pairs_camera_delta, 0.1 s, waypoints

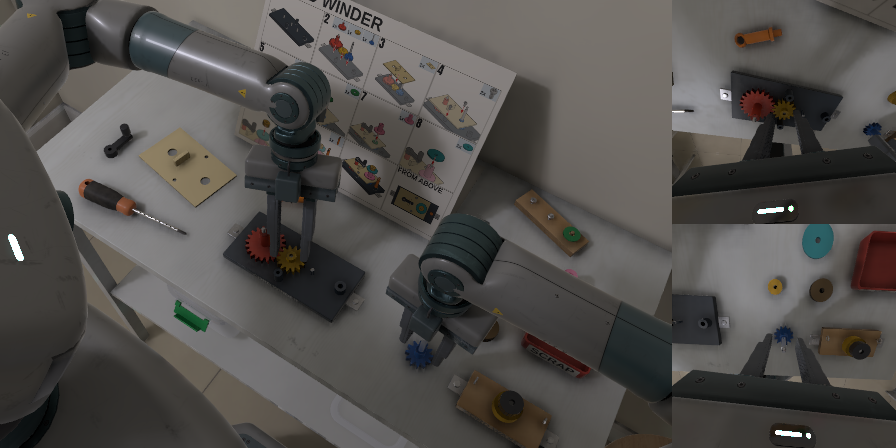R 124 171 842, -3 53 85, 79 53 -31, 44. L -71 38 919, -8 78 62, 98 16 -7, 36. Base. Camera 850, 3 -53 -85

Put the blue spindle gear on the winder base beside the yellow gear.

R: position x=-1 y=+10 z=+16 rotation rx=+0.2 ry=+0.0 rz=+0.0 | L: position x=-8 y=-26 z=-25 rotation rx=-0.3 ry=-0.3 rz=-0.6 | base forward=+0 left=+0 turn_left=+0.0
